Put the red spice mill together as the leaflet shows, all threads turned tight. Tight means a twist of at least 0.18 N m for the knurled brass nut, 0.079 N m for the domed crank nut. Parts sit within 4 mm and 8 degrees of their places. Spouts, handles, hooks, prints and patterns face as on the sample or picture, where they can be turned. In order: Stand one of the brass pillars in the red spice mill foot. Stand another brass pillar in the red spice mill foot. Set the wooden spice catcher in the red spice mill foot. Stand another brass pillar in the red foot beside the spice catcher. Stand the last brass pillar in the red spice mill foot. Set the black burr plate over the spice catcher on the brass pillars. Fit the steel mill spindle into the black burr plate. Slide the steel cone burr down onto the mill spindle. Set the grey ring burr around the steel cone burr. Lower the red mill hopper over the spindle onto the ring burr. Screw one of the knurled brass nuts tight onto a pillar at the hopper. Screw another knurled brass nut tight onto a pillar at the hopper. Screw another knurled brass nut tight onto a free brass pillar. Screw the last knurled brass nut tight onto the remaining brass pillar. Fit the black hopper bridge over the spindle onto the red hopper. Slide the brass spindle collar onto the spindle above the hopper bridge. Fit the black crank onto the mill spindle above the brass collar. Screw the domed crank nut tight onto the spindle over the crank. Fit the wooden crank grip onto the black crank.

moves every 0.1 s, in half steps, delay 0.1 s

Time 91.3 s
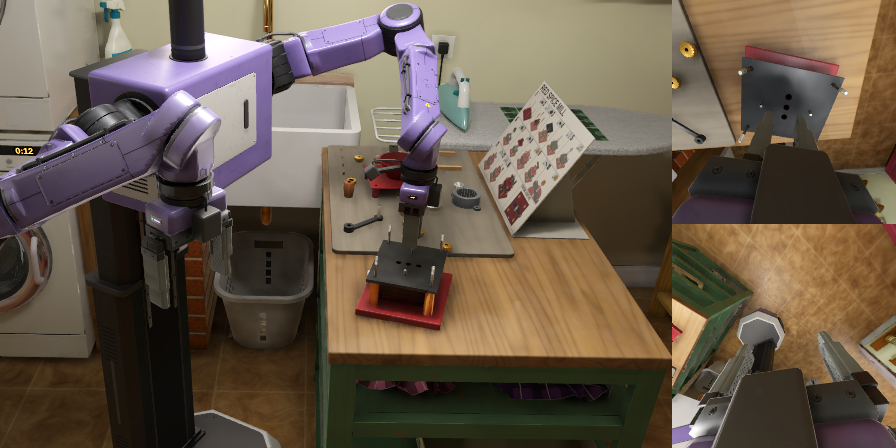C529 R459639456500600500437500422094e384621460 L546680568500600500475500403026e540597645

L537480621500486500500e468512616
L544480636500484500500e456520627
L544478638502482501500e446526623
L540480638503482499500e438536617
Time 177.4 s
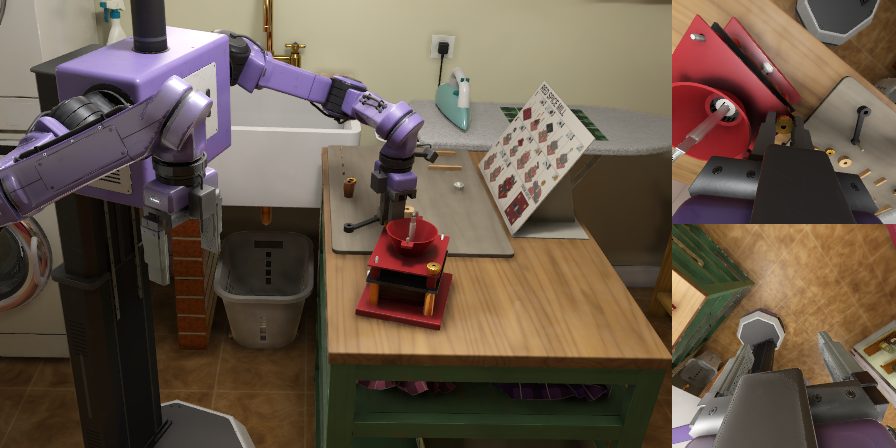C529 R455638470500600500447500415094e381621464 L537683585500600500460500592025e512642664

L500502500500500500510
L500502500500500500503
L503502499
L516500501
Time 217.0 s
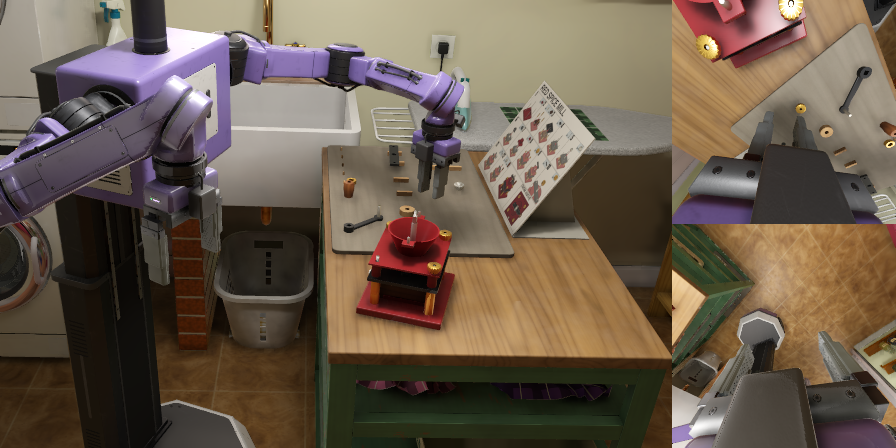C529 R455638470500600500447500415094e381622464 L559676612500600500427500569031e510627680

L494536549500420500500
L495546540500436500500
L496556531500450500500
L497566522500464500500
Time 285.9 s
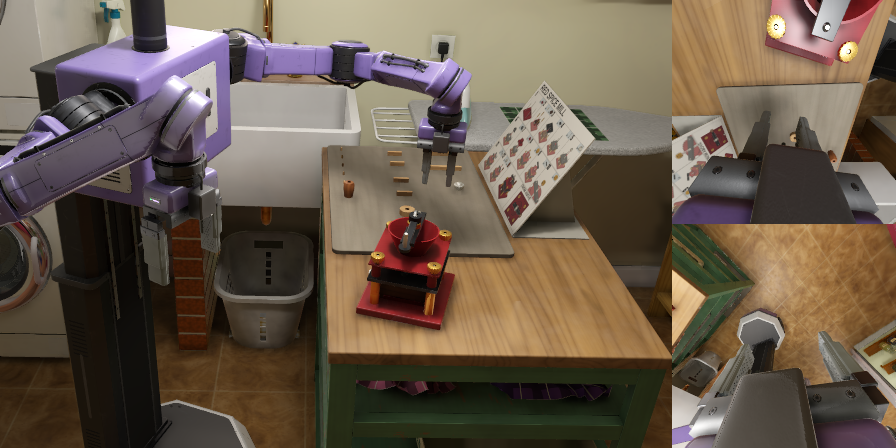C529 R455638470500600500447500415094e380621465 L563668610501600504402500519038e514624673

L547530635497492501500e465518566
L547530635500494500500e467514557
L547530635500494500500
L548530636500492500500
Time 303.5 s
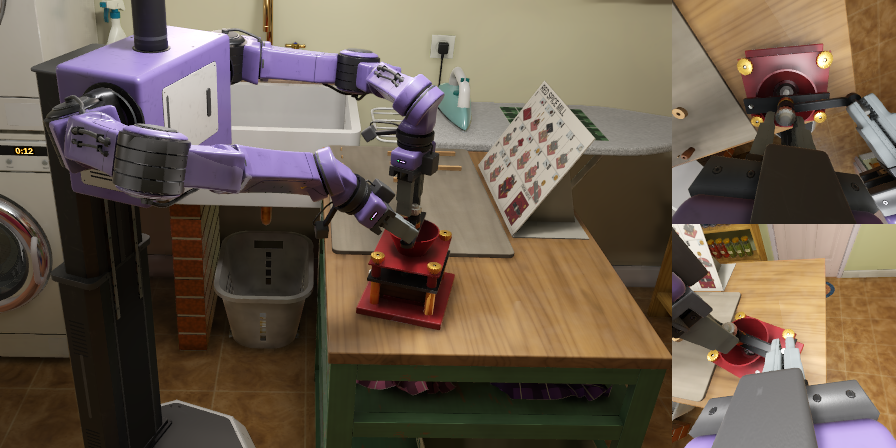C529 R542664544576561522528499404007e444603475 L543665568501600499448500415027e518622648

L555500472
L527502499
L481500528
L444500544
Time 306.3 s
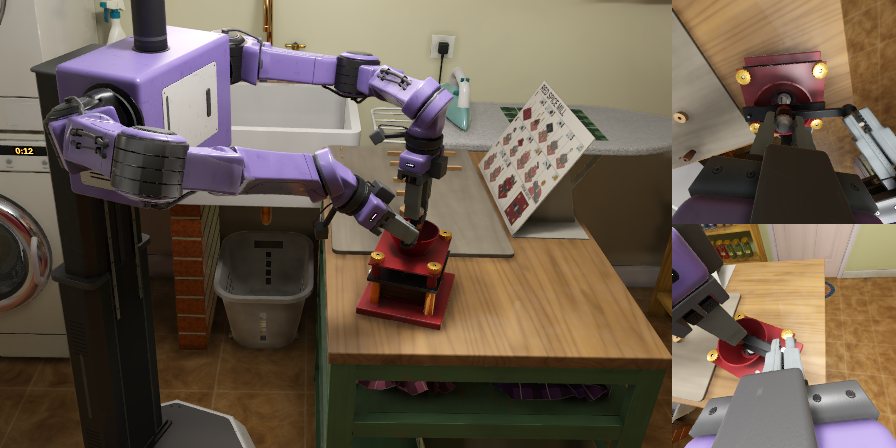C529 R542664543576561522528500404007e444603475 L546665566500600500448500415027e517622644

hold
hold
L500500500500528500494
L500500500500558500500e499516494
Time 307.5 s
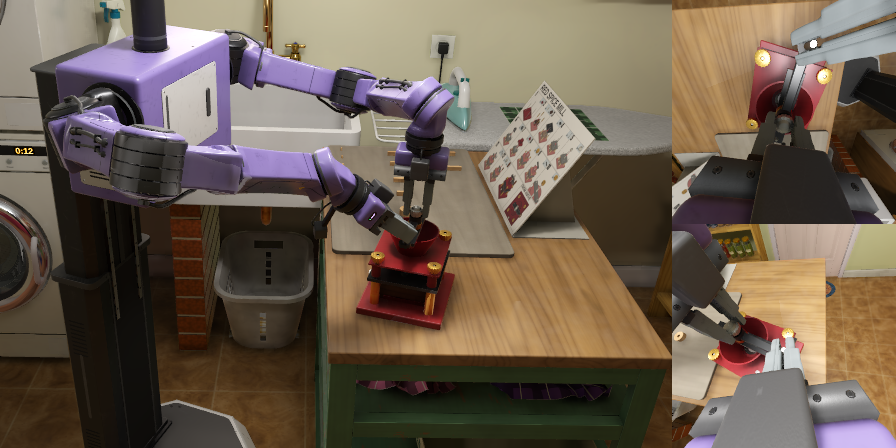C529 R542664543576561522528500404007e444602475 L547665566500600500405500530026e516631641

L497502498500636500500e499502502
L497502498500634500500
L498500499500632500504e499502497
L497500501500634500504
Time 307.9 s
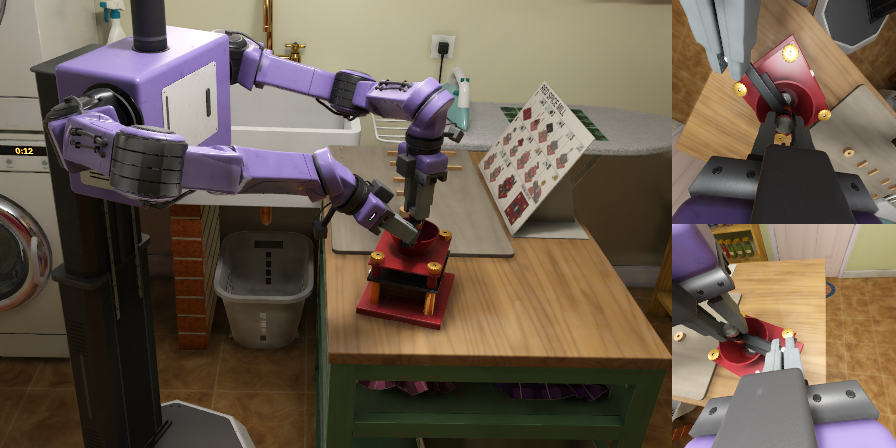C529 R542664543576561522528500404007e444603475 L547665566500600500458500591026e516632641

L499500502500636500500e499504502
L499502502500634500500e501496506
L500502500500632500504
L500502500500628500504e500500500
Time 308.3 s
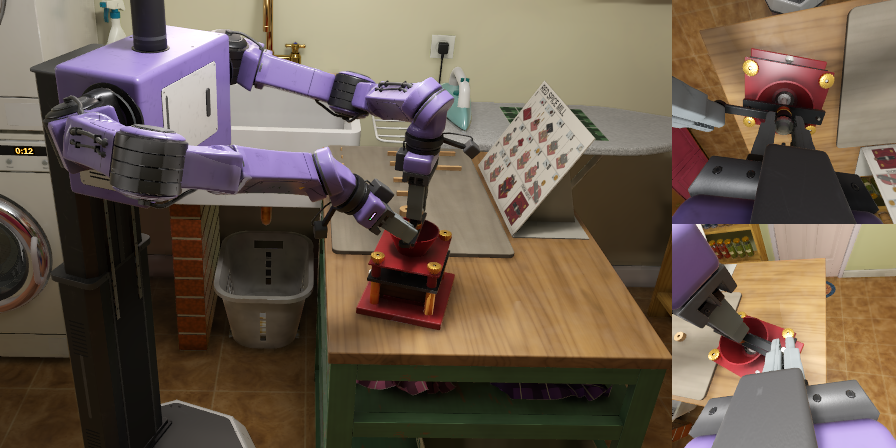C529 R542664544576561523528500404007e444602475 L546665566500600500539500592026e516632641

L500502500500596500500
L501502498500556500500
L501500498500524500504
hold
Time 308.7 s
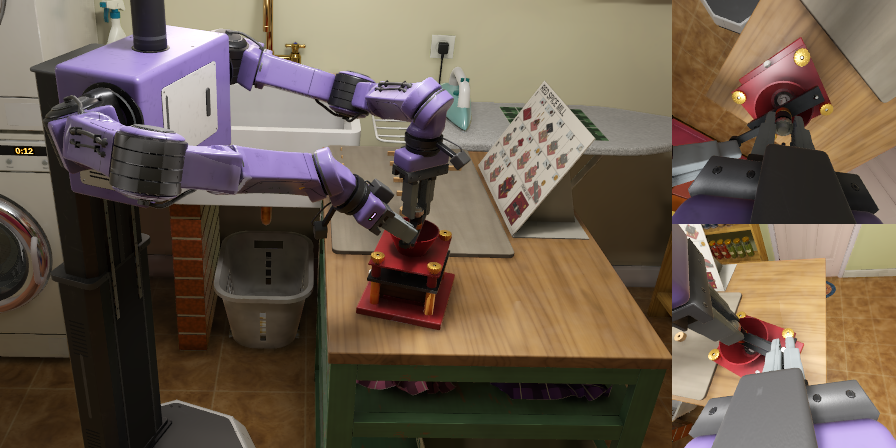C529 R542664543576561523528501404007e444603475 L546665566500600500586500552025e516633641

hold
L500500500500504500504
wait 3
L498500499500498500509
L498500499500492500500
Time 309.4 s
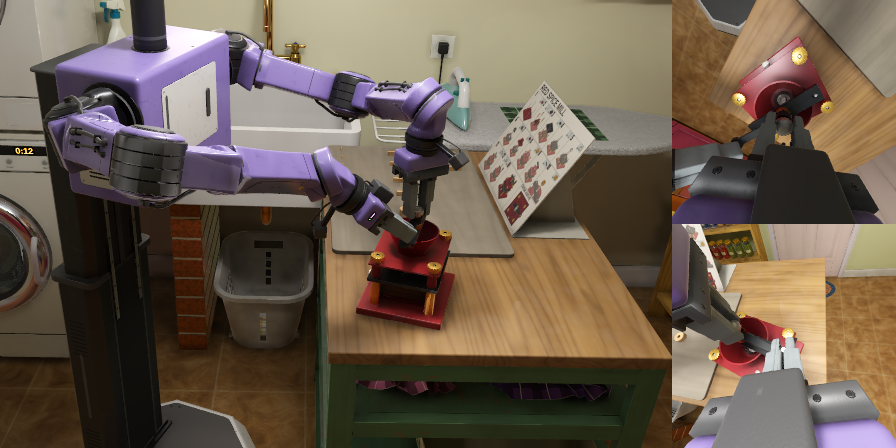C529 R542664543576561522528501404007e444603475 L546665566500600500587500549024e516633641

L498500499500484500500
L500500500500478500500
L500500500500474500500
L500500500500474500500
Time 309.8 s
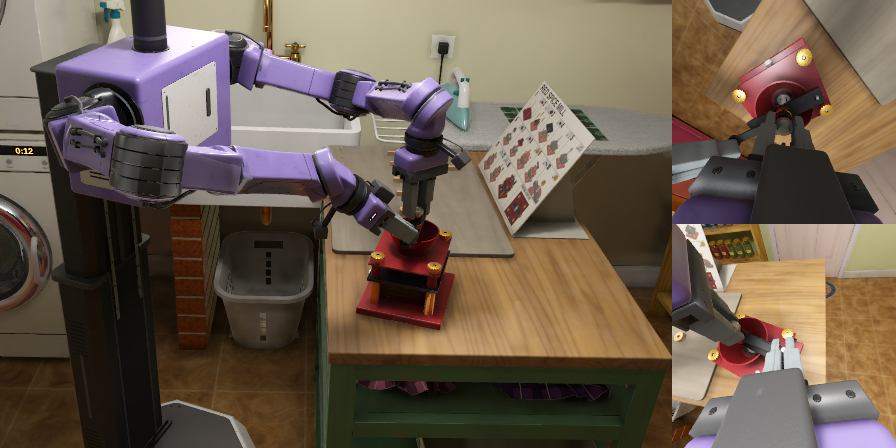C529 R542664543576561523528500404007e444603475 L546665566500600500582500558025e516632641

L500500500500482500500
hold
hold
hold
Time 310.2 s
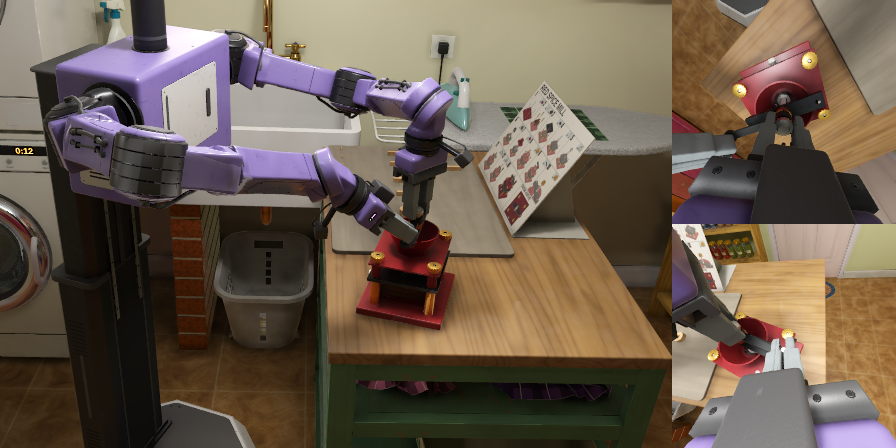C529 R542664543576561522528500404007e444603475 L546665566500600500575500566025e516631641

R500500500500502500529 L500500500500500500515
hold
R500500500
hold
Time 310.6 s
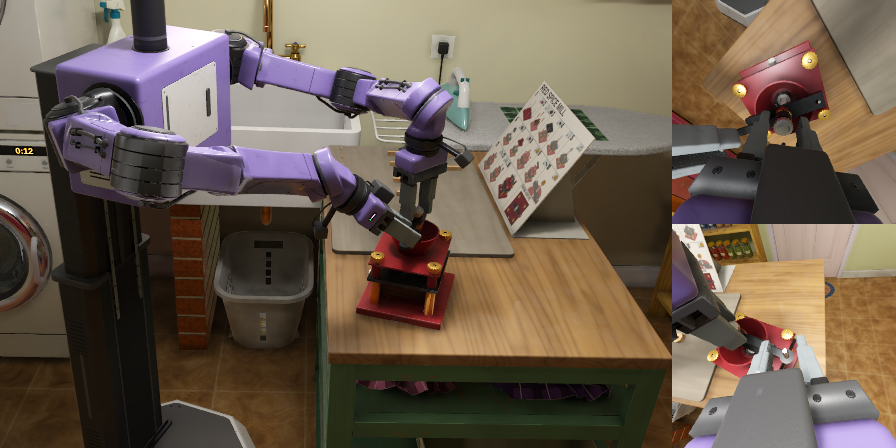C529 R542664543576561522527500404036e444603475 L546665566500600500575500566040e516631642

R494494498 L500490500
R482486495 L500474500
R465472491 L498458511498494499500e504480512
R446458483 L492450530498482496500e507476533
R429444476 L484462564494464494500
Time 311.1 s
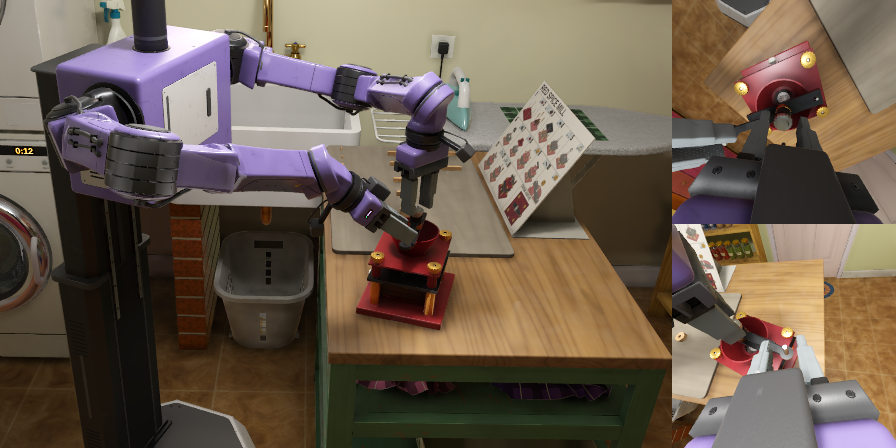C529 R539662542576561522527500404036e441602474 L546661566500600500575500566040e517628642

R416434470501502503500 L474492603492442490500
R414434452498508511500 L468518633490426486500e481506658
R419442426497520522500 L466532648492418483500e464508661
R424452398498528532500 L468534652493416481500e447502657
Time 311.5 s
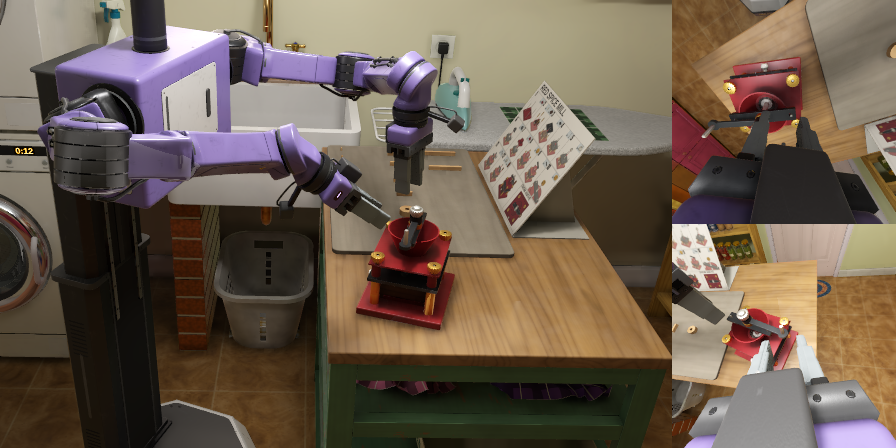C529 R525651536576562520525501403036e426597468 L543658582508600496550499587040e516626662

R426458380498534539500 L472534652496414481500e435492647
R423464374500538543500 L478534651500414483500e427486630
R417468377500538543500 L483534655502414482500e419482617
R411474382502538544500 L488534658505414482500e416480600
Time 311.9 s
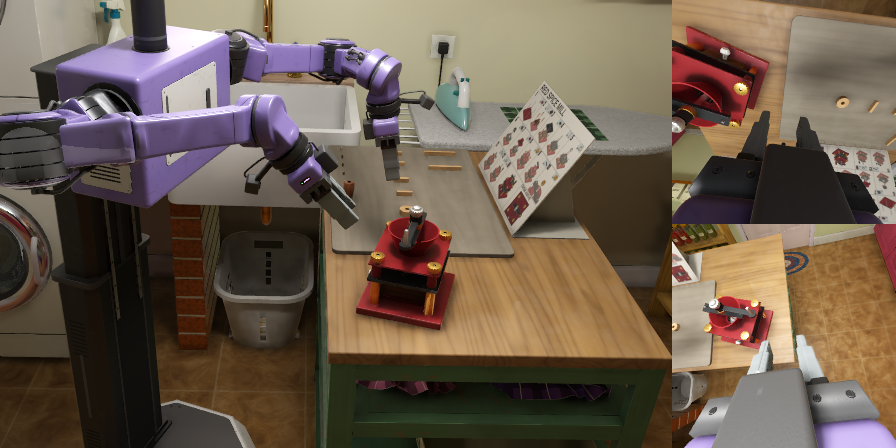C529 R511642516563577506506503400036e408595464 L538664610522598500498500600040e505626690

R402478388503538543500 L487532660508416481500
R394484395504536544500 L479532657511418483500
R386490401507536543500 L465530652513420485500
R378496406508534542500 L450530647513422487500
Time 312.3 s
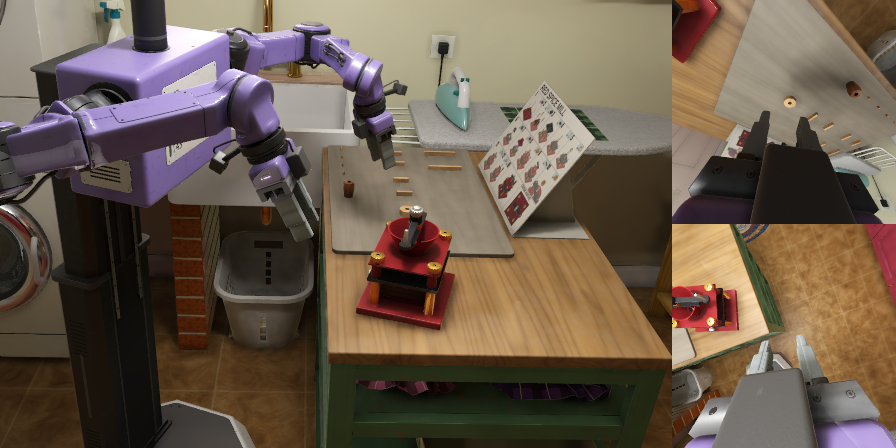C529 R494638496541591496482503402036e396600463 L535670639528594517448500585040e489622707

R372502411511534541500 L435530640514426490500
R372504419512534539500 L433536621513436492500
R379504426512532537500 L443546596512450493500
R400502438509526530500e467552507 L461562565508466496500
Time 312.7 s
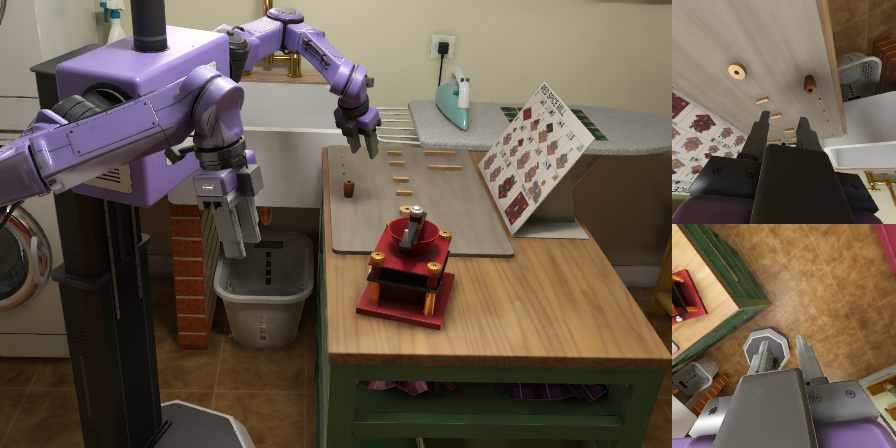C529 R471638480516599497461503408036e386613463 L525676664523590536415500553040e472617717

R429502452506520523500 L478576536506482499500
R458502469503512517500 L492582516503492499500
R481500485 L498578506
L499558502
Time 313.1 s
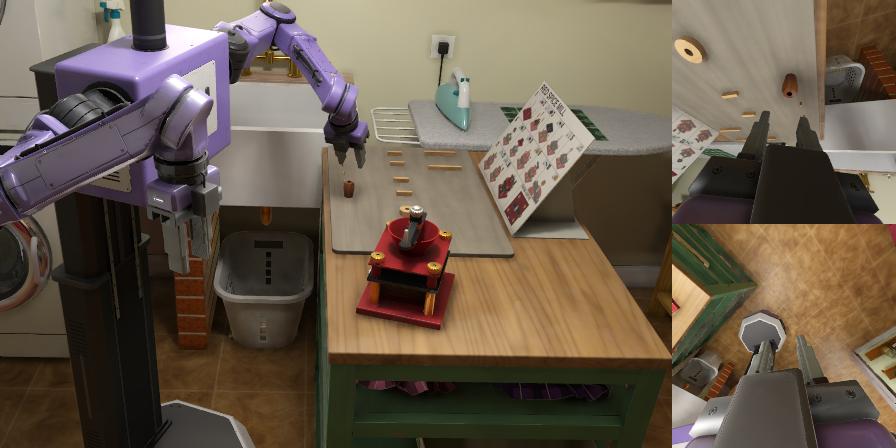C529 R456638471502600501449501414036e380621464 L519688673518588543408500539040e468616718

R498500499 L500534500
L498514499
hold
L500500500
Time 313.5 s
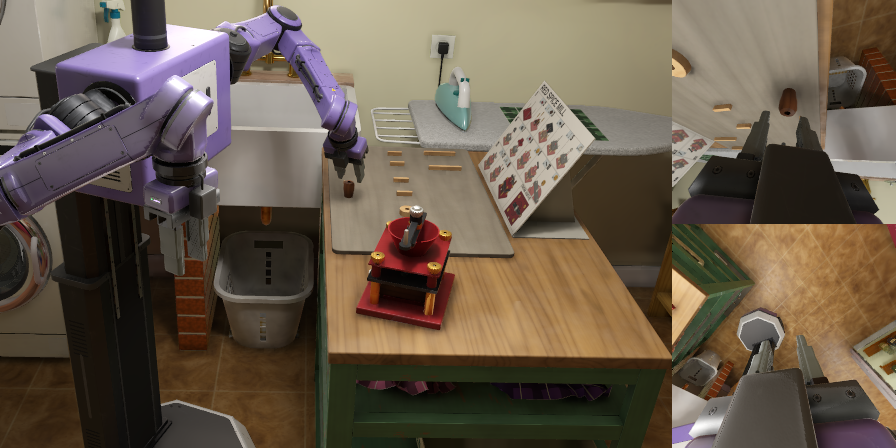C529 R455638470500600500448500415036e380621465 L519697673518588543408500539040e471618717

hold
hold
L500500500
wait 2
L497508501
L496516502
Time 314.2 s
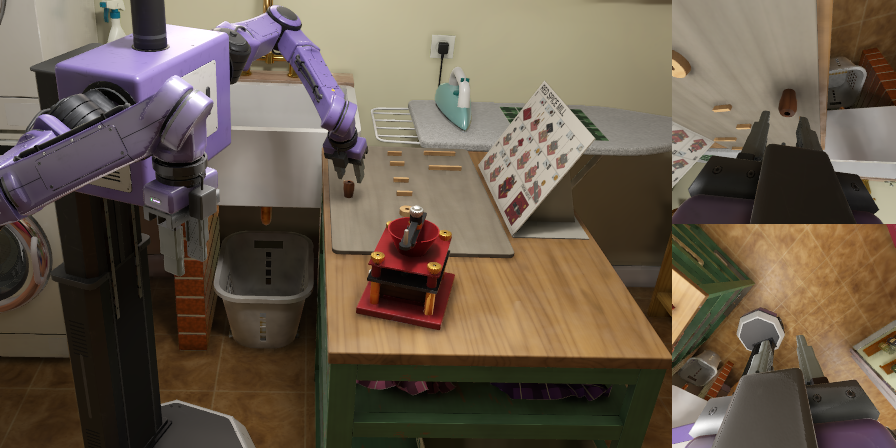C529 R455638470500600500448500415036e380621464 L519697673519588543408500539040e471618717

L496532502
L497542501
L498540499
L500528500
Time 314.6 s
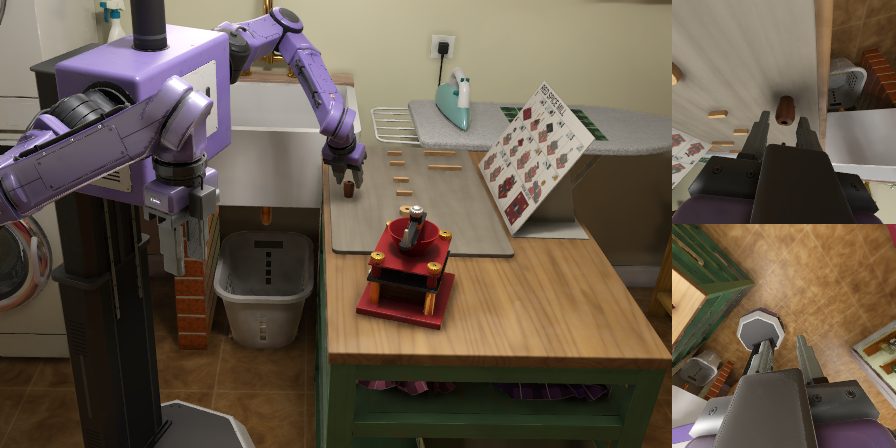C529 R455638470500600500448500415036e380621464 L519702673518588543408500539040e472619717

L500514500
hold
hold
hold
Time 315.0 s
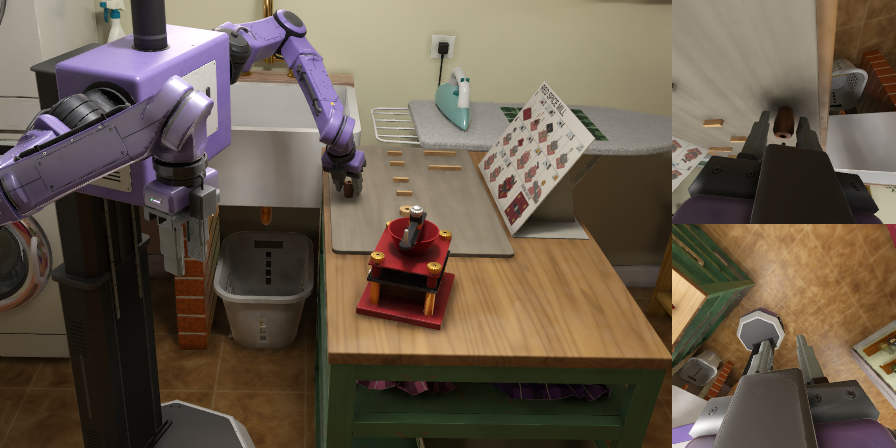C529 R455638470500600500448500415036e380621464 L519705673519588543408500539040e474620716

hold
L500500500500500500460
hold
hold
hold
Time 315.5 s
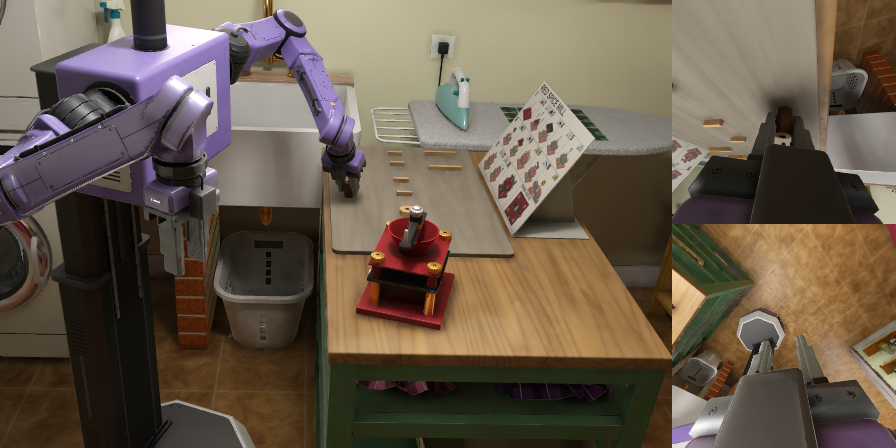C529 R455638470500600500448500415036e380621464 L518705673519588543408500539025e474620716

L500492500
L500476500
L507458486500502500500
L521446461500504500500
L538442429502508501500
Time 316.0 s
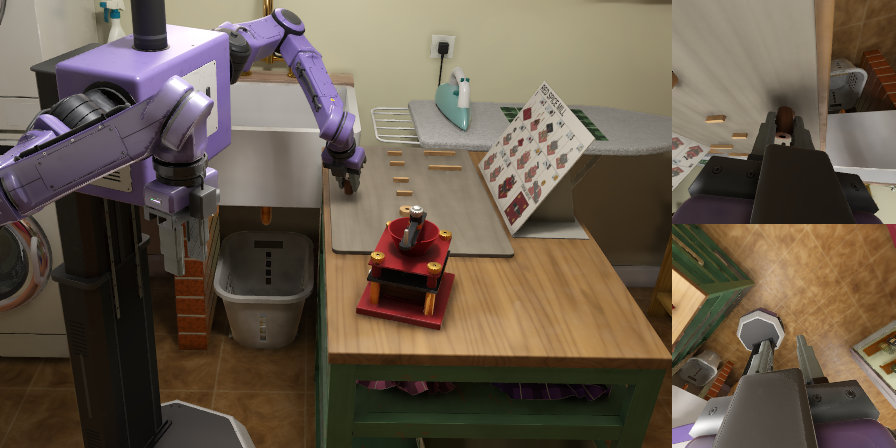C529 R455638470500600500448500415036e380621464 L519702672519588543408500539025e473619717

L554446401502512501500e583540452
L563452381502514501500
L559456373500514500500
L548452371501516498500
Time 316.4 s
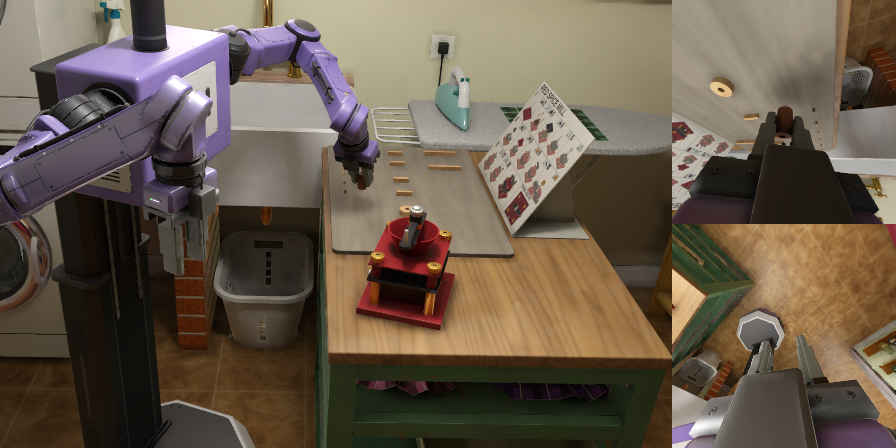C529 R455638470500600500448500415036e380621464 L527692656521588542411499545025e486625709

L532450370501516498500
L514450367501518498500e584502397
L497450365500518500500e576482394
L485448365500518500500e569458387
